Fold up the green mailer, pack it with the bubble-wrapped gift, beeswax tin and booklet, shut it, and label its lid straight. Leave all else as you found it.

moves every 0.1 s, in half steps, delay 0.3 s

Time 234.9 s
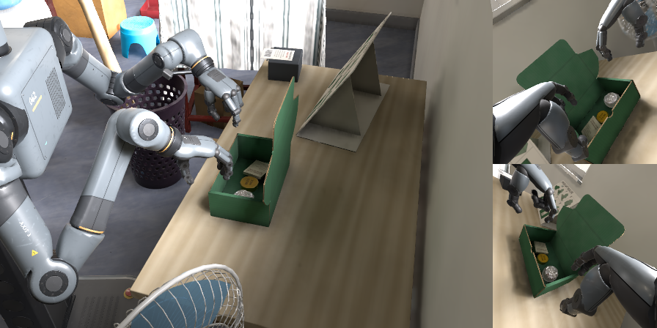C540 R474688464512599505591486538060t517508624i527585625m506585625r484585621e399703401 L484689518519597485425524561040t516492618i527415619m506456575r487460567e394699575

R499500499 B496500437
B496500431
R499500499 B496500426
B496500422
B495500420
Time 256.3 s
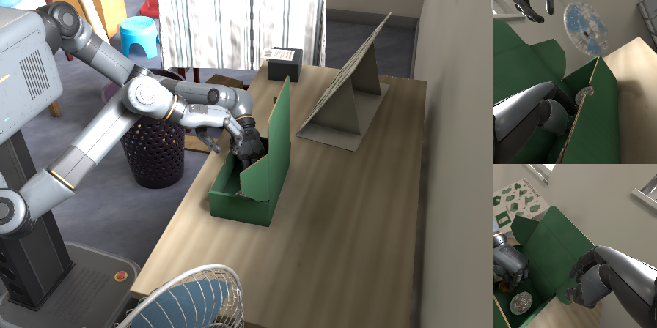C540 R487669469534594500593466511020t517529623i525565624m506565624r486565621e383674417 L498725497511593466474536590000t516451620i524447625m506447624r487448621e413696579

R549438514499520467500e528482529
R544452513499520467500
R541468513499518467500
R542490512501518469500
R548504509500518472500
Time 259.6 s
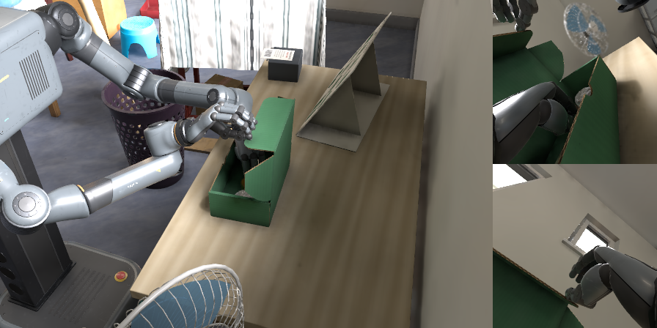C540 R499669478594524475523403493022t517526624i525565624m506565624r486565621e384684430 L498725497511593466474536590000t516451620i524447625m506447624r487448621e413697579

R473454507503500509500t499499500
R484472504t500502500
R500492500t500505500
Rt500505500
Rt500506499
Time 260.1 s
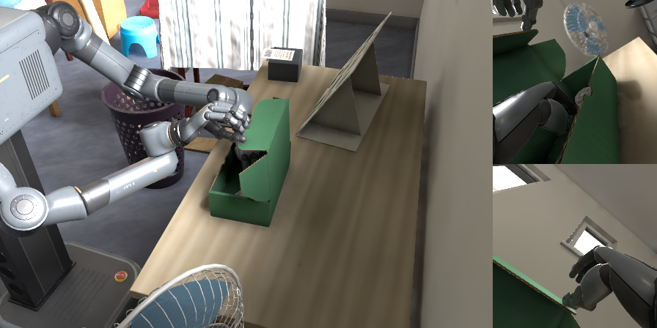C540 R495666479594524475523403493031t516517625i525565624m506565624r486565621e382685428 L498725497511593466474536590000t516451620i524447625m506447624r487448621e413696579

Rt500505499
Rt500504499
Rt500503500
hold
hold
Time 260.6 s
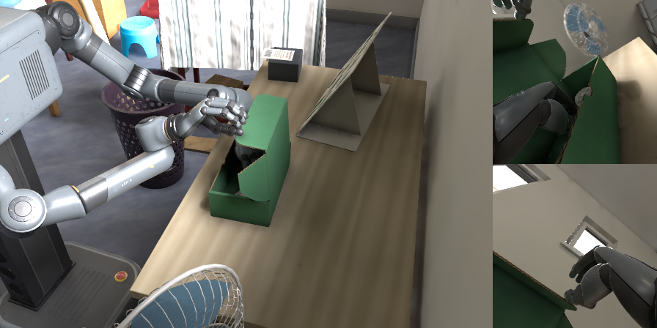C540 R494664479594525475524403493023t517525624i525565624m506565624r486565621e382685428 L498725497511593466474536590000t516451620i524447625m506447624r487448621e413696579

hold
hold
R502512473507502516500t500494500i500504500m500504500r500504500 L501498501t504485492i499516493m500506497r500498501
R498520446515502530500t500487499i501510500m500510500r499510500 L497468503t502504501i500498500m500492501r499490502
R494520436519502534500t500479499i501515500m500514500r499514500e469510471 L480434505t499529504i502477502m500473502r498472502
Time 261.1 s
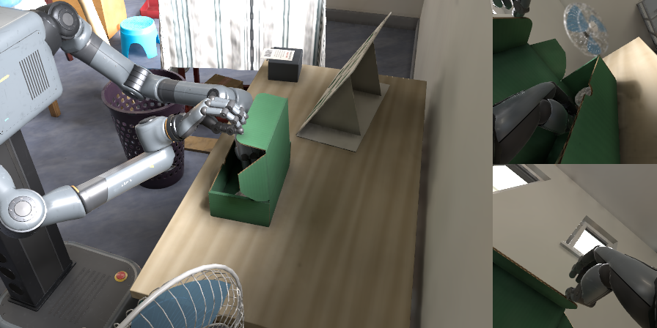C540 R494664479594525475524403493019t517530624i525565624m506565624r486565621e382685428 L498725497511593466474536590000t516451620i524447625m506447624r487448621e413696579

R488516439519502531500t500472498i502517500m500515500r499515500e475504471 L457416511t498543503i503467500m500467501r497464499
R487516440518504533500t499469497i502517500m500516500r498517500e476502476 L446414516t501539502i503472500m500476500
R490516440518504533500t500486500m500512500e481498477 L450418523500498500500t502524499i502482498m500486498
R494520439518502533500t500499501m500508500 L470434549497490500500i501491499m500492499r499495499
R494520439518502533500t500507502 L487454576496484499500
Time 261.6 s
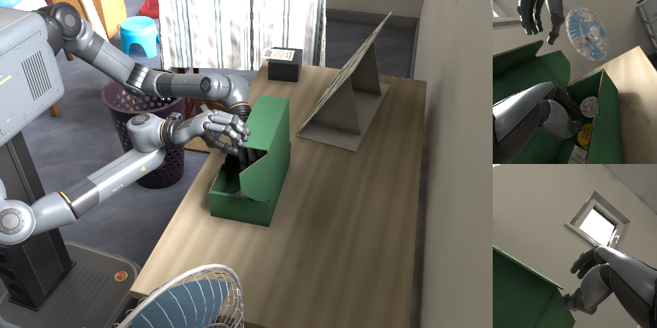C540 R493670467584549479546413481050t517512623i527579624m506579625r485579621e376687422 L494713498510594467473534590030t515473624i526429627m506425626r485424623e412696584

R491518439518504533500 L501468593496482499500t500502500r500499500
R491518442518502533500 L511478601496480499500e460502536
R494520442519500531500 L517484601496482499500
R497518445521496530500 L518486599496484499500
R502514456521486524500 L518486599496486499500
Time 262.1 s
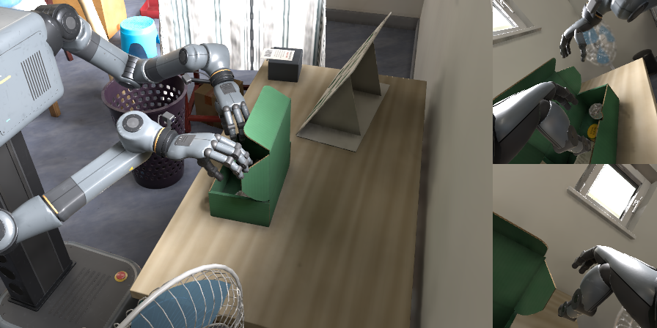C540 R490675452566574487567434467073t517501623i528591624m506591625r483591621e371686416 L487697512515593467466536587071t517497623i528410625m506410625r483409621e404695596

R506508472521476516500e488476470 L518484599496486499500
R509504486520472506500e486480471 L527482597494488503500
R510502496520470500500 L537480587491490511500
R513504499520468500500 L549478553486494520500
R516504499520466500500 L558478519480496525500
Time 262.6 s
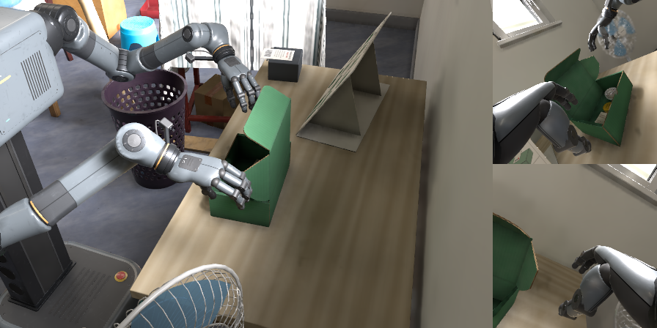C540 R489680438543590509586462465072t517503624i528591624m506591625r483591621e369681409 L492692542522591465452541577072t517498624i528409625m506409625r483409621e395694604

R514502497518468499500 L561480497480498528500
R513502496518468499500 L558482485480498528500
R513502499520468500500 L557482484480498528500
R514502500520468500500 L558482485480498528500
R517502500521468499500 L560484484480498528500
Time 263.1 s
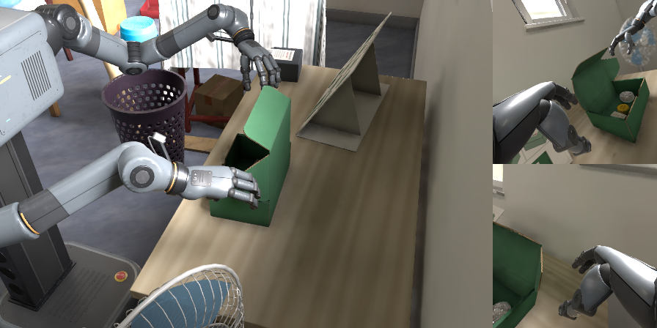C540 R492681439536586537593467486072t517503624i528591624m506591625r483591621e367675404 L505686554507588453440541569072t517498624i528409625m506409625r483409621e408688603

R523504503520468500500 L563488476480498528500
R551506518514476500500 L563494453486498520500
R576506535508486500500 L559502432494500508500
R567508560503494500500 L535508421
R544508571 L507508424500498500500
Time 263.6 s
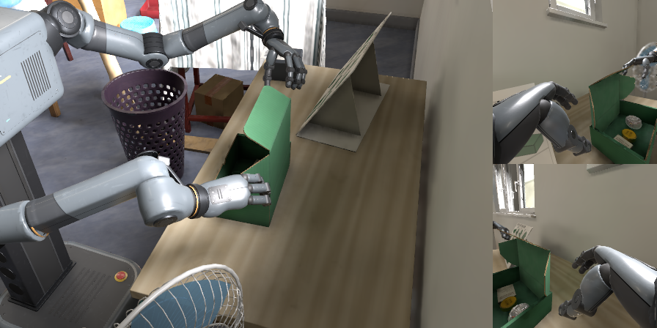C540 R496681439521576562594467509072t517503624i528591624m506591625r483591621e376669406 L521681548484576437429536560072t517498624i528409625m506409625r483409621e427676592

R519502546 L492502455
R504498516 L495498486
hold
hold
L500502500
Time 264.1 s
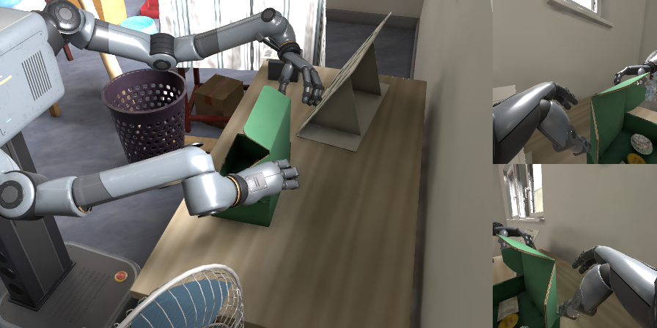C540 R510683453516573566593467515072t517503624i528591624m506591625r483591621e391664420 L529682531481573435427534559072t517498624i528409625m506409625r483409621e434672581

hold
R496496499
R494496500
R493496501
hold
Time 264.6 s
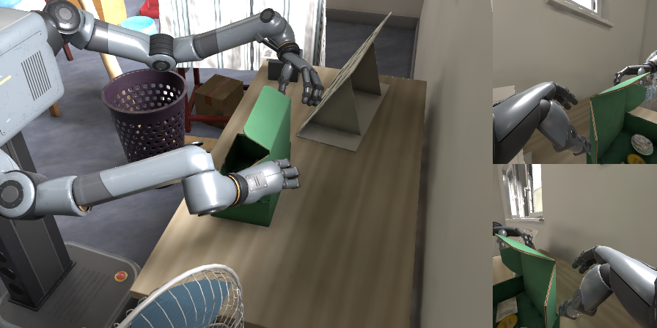C540 R511683453517574565593467514072t517503624i528591624m506591625r483591621e391664420 L529682530482573435427534559072t517498624i528409625m506409625r483409621e434672581

hold
R500500500
hold
R498500513501500501500 L492498491501500501500
R491498539501500507500 L475498474504498507500
R486498558501500507500 L462498458506498509500
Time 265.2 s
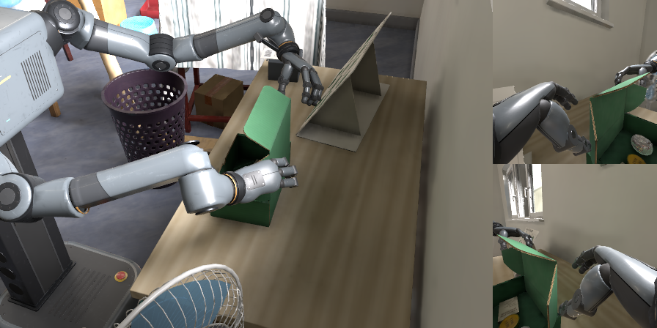C540 R509682453517574565593467514072t517503624i528591624m506591625r483591621e390665419 L528682530482573435427534559072t517498624i528409625m506409625r483409621e434672581

R486498563501500504500 L458498451
R484504558500500494500 L458504457497500497500
R475510543499498482500 L459512475490502484500
R466520528500496472500e456546484 L459520495485504473500t501499500
R462524518499494465500 L459526506484506469500
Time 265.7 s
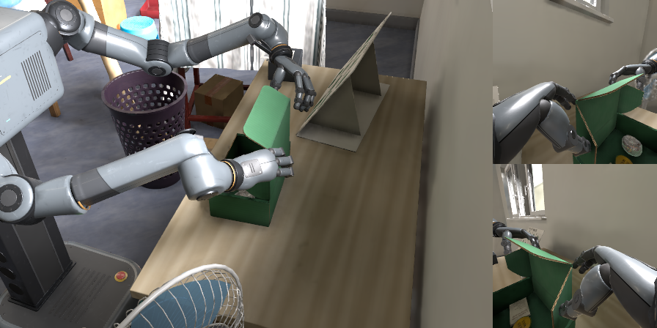C540 R508682462514574566594470514072t516502623i528591624m506591625r483591621e390667420 L522682524479574437425529559072t516498624i528409625m506409625r483409621e430678582

R462528512498494463500 L463530511484506469500
R464532509498494463500t501501500 L466534511484508469500
R469536508498492463500 L469538508485508467500
R473540507498490463500 L473540507485508467500t501500500i500502500
R476542507498490463500t501500501i500499501 L476542507485510467500
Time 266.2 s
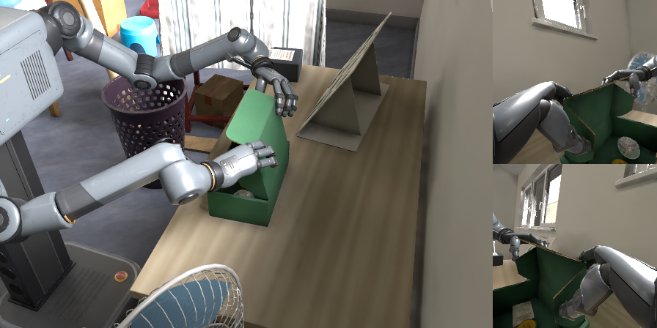C540 R499686471530569566583447518072t516502623i528591624m506591625r483591621e378679417 L511686520494569428437553556072t517497624i528408625m506409625r483409621e417692584

R480542505496490465500 L480544505486510466500
R487534504498492472500 L486536503489508472500i500502500
R494518503r500499500 L494518500i500503500
R499506501500498497500t500505500i500498500m500498500r500495500
Rt500510500i500495500m500497500 L500502500t500499500
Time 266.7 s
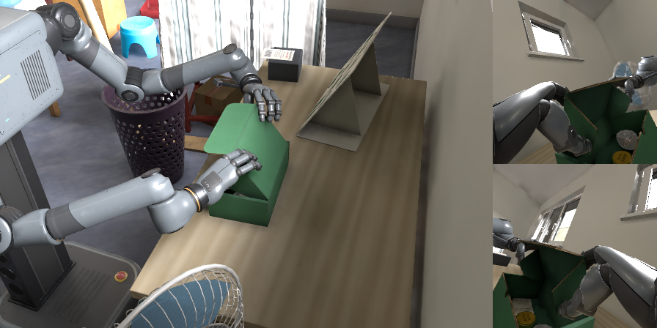C540 R492696473547557567558422526073t517502624i528592625m506591625r483591621e369693424 L504696522508557419462577551073t517498623i528408625m506409625r483409621e407700581

Rt500517500i499491500m500495500
Rt500512500i499492500m500497500
Rt501507500m500496500r500497500 Li500502500
Rt501502499i499493500m500496500r500495500 Lt499499501
Rt501500499r501494500
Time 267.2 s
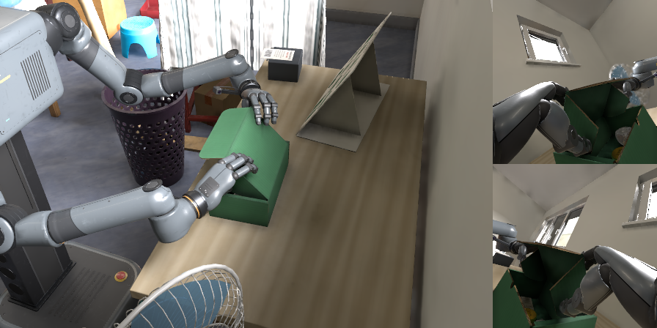C540 R491698474549554568552419527067t517506624i528590625m506589625r484587621e369695427 L503698522509555417468581550072t517498623i528409625m506409625r483409621e406701580

Rt500498500i500495500 L500500500499500499500
Ri500497500 L498502507502498493500t500498500
Rt501498500m500501500 L497506511504496487500t500501500i500502500r500501500
Ri500498500 L497512508502496490500t500497500i500504500m500501500r501507500
Rt501499500i500499500 L497518503500498497500t500494501i499507501m500503500
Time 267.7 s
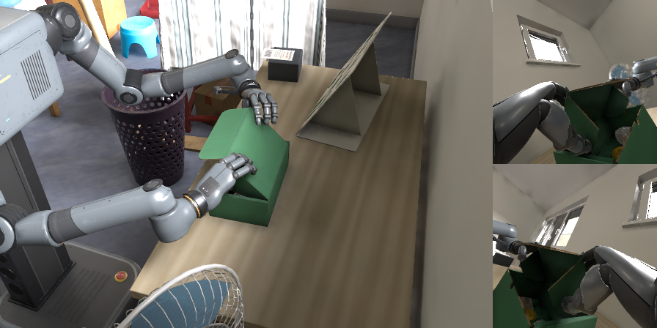C540 R491698474549554568552419527057t517511624i527587625m506583625r484580621e369695427 L503698522509555417468581550072t517498624i528410625m506409625r483409621e406701580

L496518499504506493500t500495500
R501498499 L496512496507512485500t500499500r500503500
R496480487497500503500t500496500i500505500m500506500r499510500 L497508494504510487500t500503499i499506500
R488460476491498506500t500494500i501506500m500507500r499511500 Lt499505500
R482458481483494511500 Lt499507500i500503500m500499500
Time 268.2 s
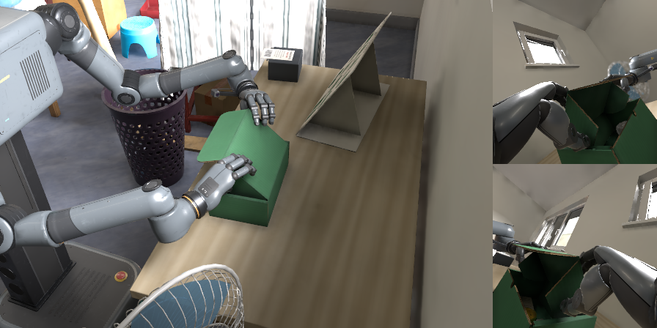C540 R491698473549554568552419527060t516508624i527585625m506584625r484580621e369695426 L502700524515556418473582551066t517492625i528408625m506411625r484415621e405701580

R480470494476492518500i500502500 Li500502500
R482474501473490521500t501500500 Lt499507499
R480474503473490521500t500501500 Li500501500
R480474505474494522500 Lt499508499
R481476510476498524500e518446466
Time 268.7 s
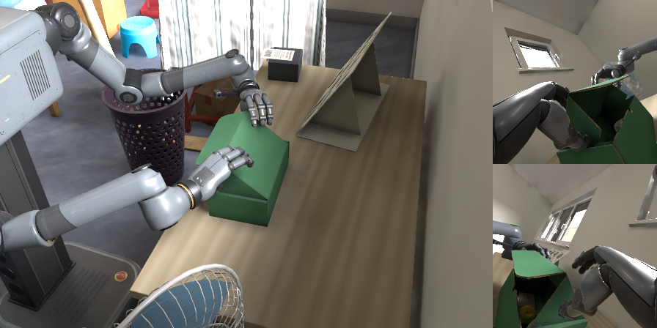C540 R487691470541566562558428539073t516501624i528591625m506591625r484590621e368688416 L502700524515557419481582554063t518491625i527412625m506412625r484417621e406701580

R486478517477506522500
R488480525478514524500
R491480531481518524500
R492482532483520522500
R499488534484522521500
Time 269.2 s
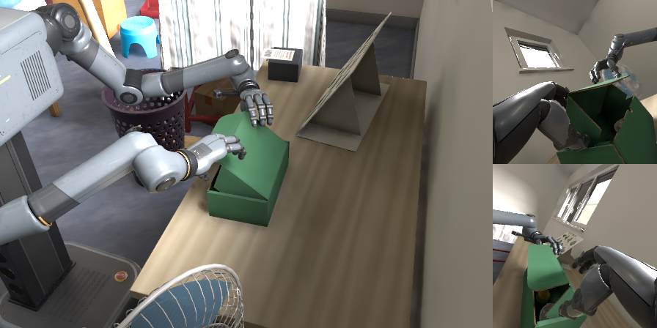C540 R481685472523587545569453555072t517502624i528591625m506591625r483591621e372674406 L502700524515557419481582554063t518491624i527411625m506411625r484417621e406701580

R508494537484524518500
R515502541487528515500
R519506543488530514500
R521506544488530514500
R521506544488530514500 Li500501500
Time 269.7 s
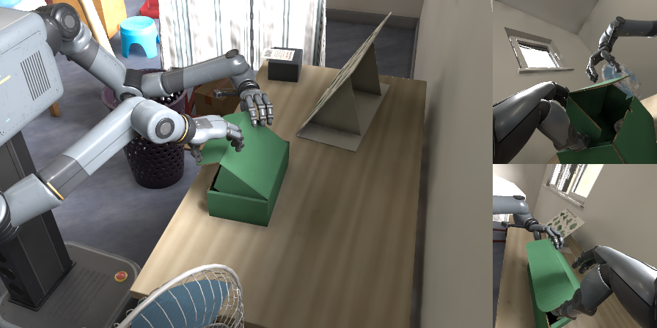C540 R479682479512595527585476547072t517502624i528591625m506591625r483591621e381666409 L502700524515557419481582554063t518491624i527411625m506411625r484417621e406701580

R521508544488530514500 L499508499m500499500
R519508540490528513500
R512504524493516507500
hold
hold
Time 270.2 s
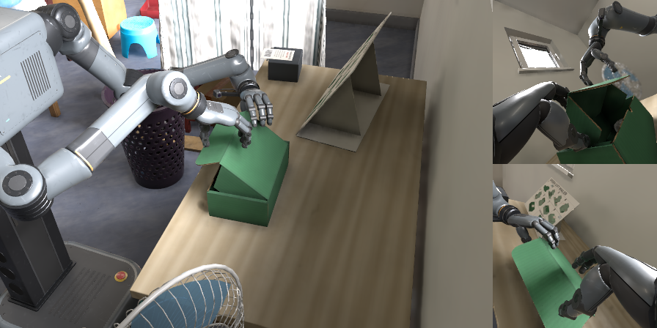C540 R484683491502599512598495520072t517502624i528591625m506591625r483591621e394662422 L502700524515557419481582554063t518491624i527411625m506411625r484417621e406701580

R500502497500500500500
R501502501500502500500
R505508514494510503500 L500510497t499509500i500500501m500499500r500497500
R508516523491518506500 L500514497i500497501m500497500r499492500
R511518528489522505500 L500516497t499510499i500496500m500496500r499490500
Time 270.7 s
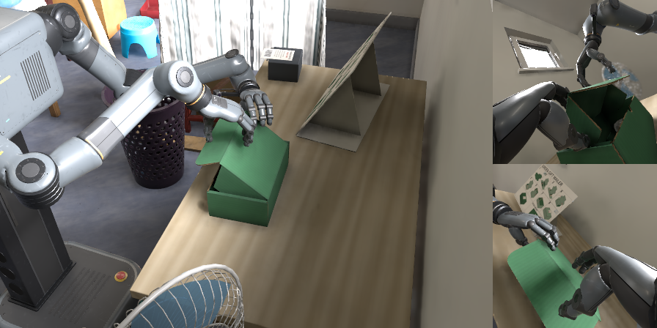C540 R486684494500600509599499512072t517502624i528591625m506591625r483591621e397660427 L502700524515557419481582554064t518491624i527411624m506410625r484417621e406701580

R512520527489522505500 L503520497499502501500i500497500r499492500
R510518516493514496500 L507524496496496510500t499515499i500498500m500498500
R510522502497506486500 L510526496493488518500t498518498i500499500
R517530492499500476500 L507526493t496522498
R526536489499500473500 L506524492497498506500t496525497
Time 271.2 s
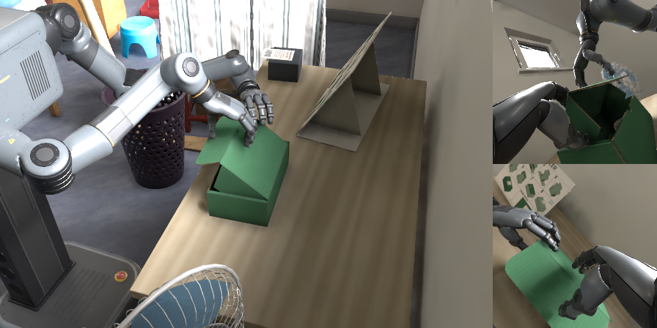C540 R487687500497600501600503496072t517502624i528591625m506591625r483591621e401658436 L502701524515557419482582554065t519488624i528407625m506407625r483408621e407701580

R534536489e493512496 Lt496528496
R537532489500500500500t500502500e501498507 L504526490499500501500t496529495i500501500
R527522491e503498506 Lt496531494
R513512496 L503530494t496531494
R509508497t500504500 Lt496532493
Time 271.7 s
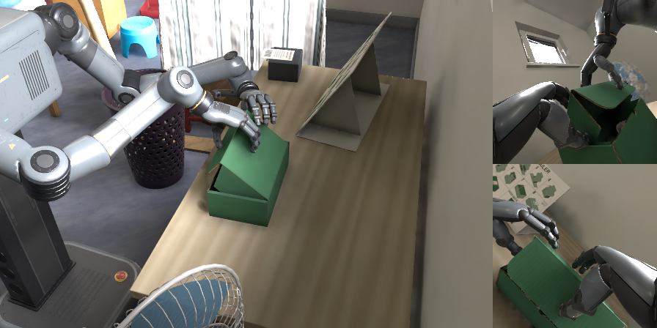C540 R492694499514599499599486494073t517501624i528591625m506591625r483591621e399663435 L503701524514555418472582550066t519488625i528406625m506406625r483406621e406701580

Lt496534491
Rt499504500 Lt496536490
Rt499505500 Lt496535491
R504514499499498493500 Lt497532491
R500522500499498484500 Lt497530492
